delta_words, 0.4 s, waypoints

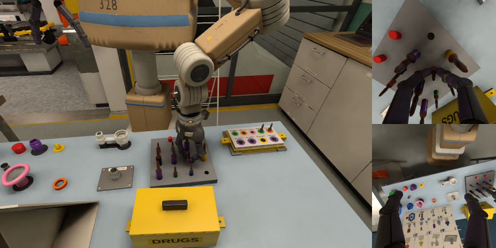R -348 159 561, 0 100 0, 99 0 -15, 126, tips 0 -74 146, 0 74 147. L 13 464 406, 0 100 0, 79 0 -61, 9, tips 0 13 147, 0 -13 147. Base. Camera 505, 0 63 78, 100 -1 0

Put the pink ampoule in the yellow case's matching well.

R right 0 tipaway 0 L up 11 close 9t500489494i500516491
